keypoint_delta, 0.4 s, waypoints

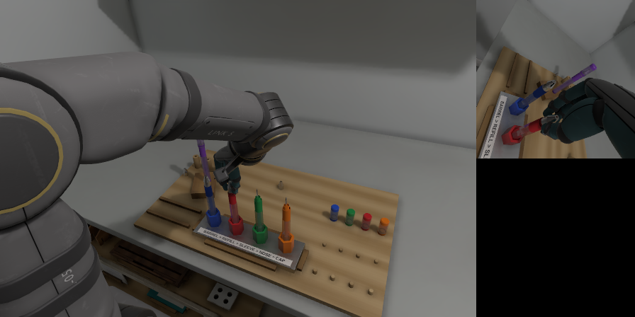R -49 397 450, 1 100 0, -55 1 84, 5, tips 12 30 105, 21 48 106, 5 47 105. Base. Camera 1354, -5 59 81, 100 9 0

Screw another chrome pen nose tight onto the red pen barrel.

R500499499481501502519501498t502511496i498493498m500496498 B500500500
